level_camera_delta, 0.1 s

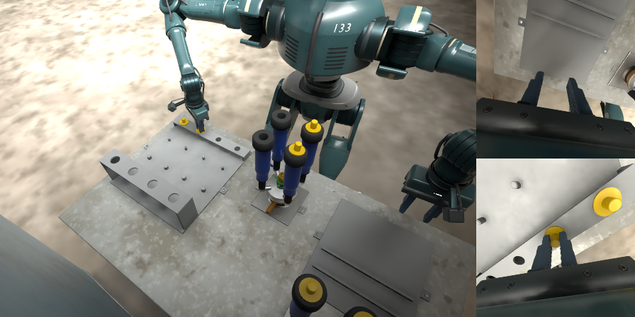R -189 767 799, 0 100 1, -52 -1 86, 15. L 376 587 309, -1 100 -1, -86 0 51, 40. Base. Camera 1537, -4 77 64, 100 5 0

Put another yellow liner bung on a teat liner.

R500479499500500500494 B500500500
